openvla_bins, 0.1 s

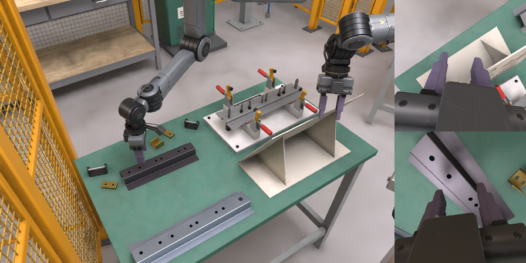R -205 83 1214, 3 72 69, -2 -69 72, 50. L 413 -52 1030, -2 93 36, -98 -9 18, 38. Base. Camera 986, -2 -72 -69

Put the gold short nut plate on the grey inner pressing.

109 138 122 129 131 132 136 128 128 128 128 128 128 104 128 128 128
